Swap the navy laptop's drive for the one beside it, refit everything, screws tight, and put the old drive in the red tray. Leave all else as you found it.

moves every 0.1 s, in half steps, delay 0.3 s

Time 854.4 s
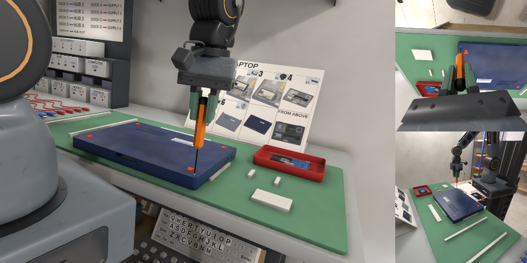C516 R506528370500600500400500503018e460424324

R494506494500374500500
R496506493499374498500
R498506492499374498500
R500506491499374498500
R501506490499376498500
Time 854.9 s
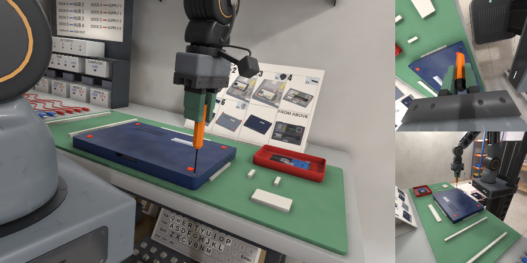C516 R504528369500600500454500411018e459424323

R502506492499384498500
R503506496499424498500
R502506499500470500500
R502506499
hold
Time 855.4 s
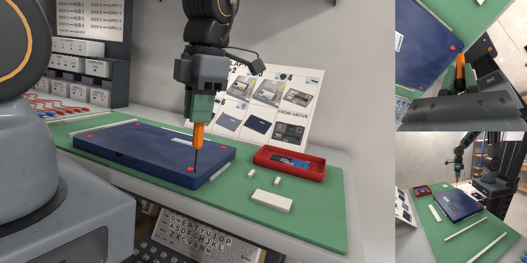C516 R504528367500600500548500412018e458424322

hold
R500500500
R500494500500506500500
R499494503500548500500
R499496507500594500500
R500498509500618500500
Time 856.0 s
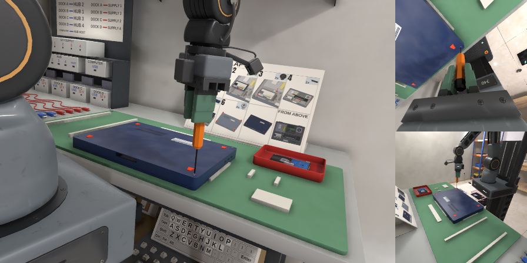C516 R504528367500600500550500413018e458424321

R500500509500622500500
R502500508500624500500
R504500507501624502500
R506500506501622502500
R507500505501622502500
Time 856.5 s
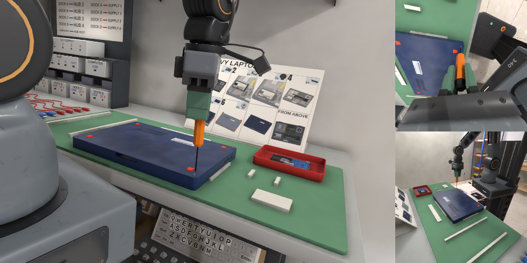C516 R504528369500600500464500407018e458424322

R508500502500624500500
R509500500500624500500
R509500500500622500500
R508500498501622502500
R507500496501624502500
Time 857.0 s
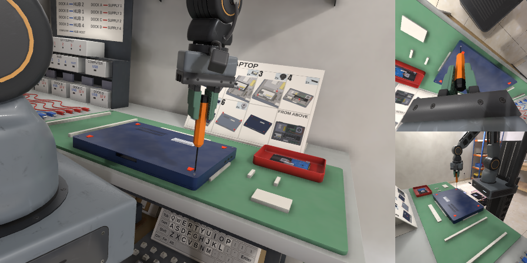C516 R506528370500600500400500493018e459424323

R506498494500624500500
R505498493500622500500
R502500492501622502500
R500502491501624502500
R500500491500624500500
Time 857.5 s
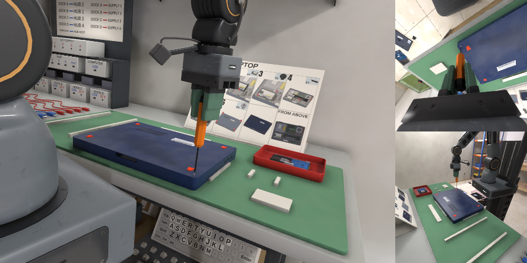C516 R508527369500600500450500586018e460424323

R498500492500622500500
R496500493500622500500
R494500494501624502500
R493498495501624502500
R492498498500624500500
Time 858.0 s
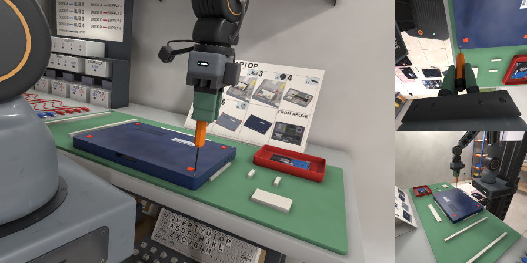C516 R507528367500600500556500583018e459424322

R491500500500622500500
R492500502500622500500
R494500501500616500500
R496504500500574500500
R498508501500520500500
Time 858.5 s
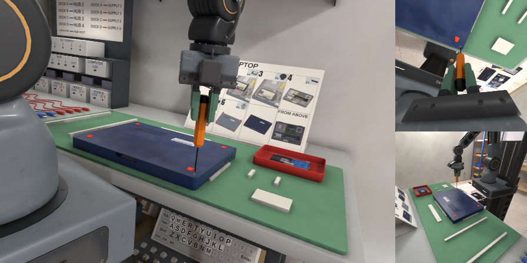C516 R505528366500600500599500486018e458424321

R502508499500454500500
R506504499500406500500
R508506498500382500500
R509506500500376500500
R508506502500374500500
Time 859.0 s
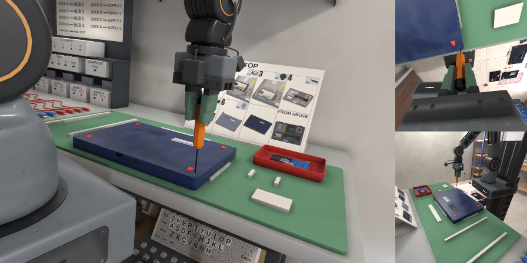C516 R505528366500600500590499457018e458424321

R507506505497376499500
R507506505499376498500
R506506506500374500500
R504506507500374500500
R502506508499374498500
